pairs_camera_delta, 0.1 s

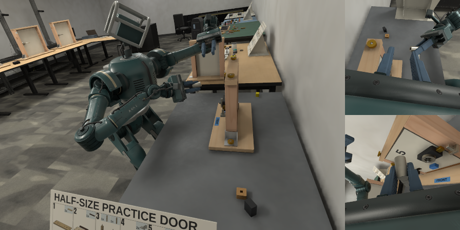R 107 -130 925, 91 -17 37, 25 95 -19, 20. L 161 -280 926, -14 87 -47, -89 11 45, 33. Base. Camera 1378, -14 -87 -48

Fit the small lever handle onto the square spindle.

R: position x=+17 y=+18 z=+23 rotation rx=+11.8 ry=+2.3 rz=+4.9 grip=-20 | L: position x=+36 y=-21 z=+3 rotation rx=-3.7 ry=-9.3 rz=-7.2 | base forward=+0 left=+0 turn_left=+0.0
